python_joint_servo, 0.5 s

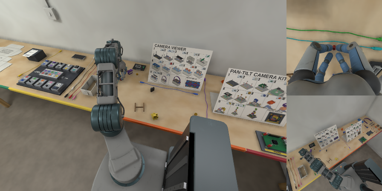R joints 47 23 53 63 1 64 57, 343 -597 38, 0 0 -100, -61 -79 0, 21, tips 0 -20 158, 20 0 157, 0 20 158, -19 0 157. Torso joints 553. Base. Head -74 50. Camera -39 89 720, 17 -61 -77, -96 -27 0
arm.servo_j([0.825, 0.397, 0.931, 1.093, 0.010, 1.119, 0.999])
arm.gripper.move(0.021)
arm.move_thumb(0.000, -0.020, 0.158)
arm.move_index(0.020, 0.000, 0.157)
arm.move_middle(0.000, 0.020, 0.158)
arm.move_ring(-0.019, 0.000, 0.157)
torso.move(0.553)
base.move(0.000, 0.000, 0.000)
head.move(-1.299, 0.878)

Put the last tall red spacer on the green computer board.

arm.servo_j([0.824, 0.399, 0.954, 1.098, 0.009, 1.091, 0.999])
arm.move_index(0.020, 0.000, 0.158)
arm.move_ring(-0.020, 0.000, 0.158)
